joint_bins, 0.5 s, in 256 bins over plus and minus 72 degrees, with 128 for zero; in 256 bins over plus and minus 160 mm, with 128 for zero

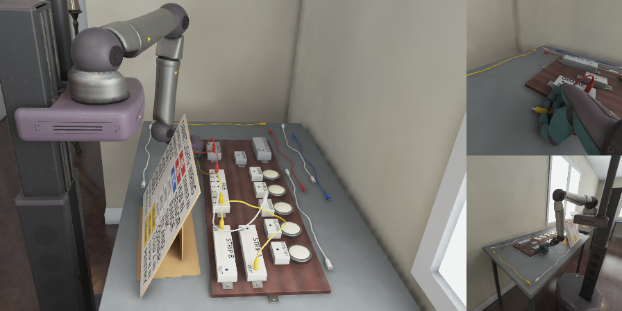R joints -61 85 1 104 15 -61 43, 289 411 798, -5 53 -85, 97 23 9, 2, tips 18 36 106, 18 61 108, 6 43 74, -10 40 66, -21 39 59. Torso joints 854. Base. Camera 259 -981 1510, 12 88 -46, 99 -11 6

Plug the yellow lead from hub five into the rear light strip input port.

128 128 128 128 128 128 128 1 128 128 127 128 126 127 128 128 128 128 128 128 128 128 127 128 128 128 128
